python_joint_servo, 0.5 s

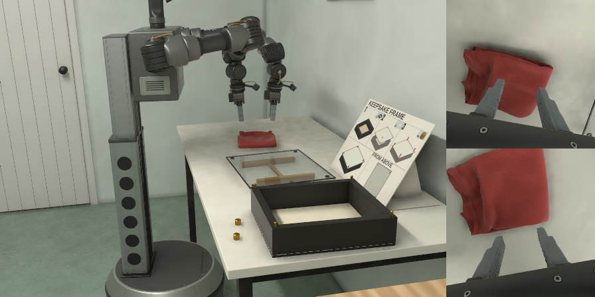R joints 100 -17 -109 99 -68 1 28, 387 95 132, 9 2 -100, -3 -100 -2, 50. L joints 100 7 -116 86 -68 16 -13, 527 89 132, -9 3 -100, -4 -100 -3, 50. Torso joints 769. Base. Camera 294 -2024 639, 0 96 -29, 100 -1 -4
right.servo_j([1.744, -0.301, -1.907, 1.736, -1.183, 0.014, 0.490])
right.gripper.move(0.050)
left.servo_j([1.740, 0.114, -2.032, 1.506, -1.188, 0.277, -0.223])
left.gripper.move(0.050)
torso.move(0.769)
base.move(0.000, 0.000, 0.000)

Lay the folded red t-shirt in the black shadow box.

right.servo_j([1.707, -0.208, -1.936, 1.852, -1.155, -0.081, 0.505])
left.servo_j([1.702, 0.012, -2.040, 1.423, -1.196, 0.271, -0.198])
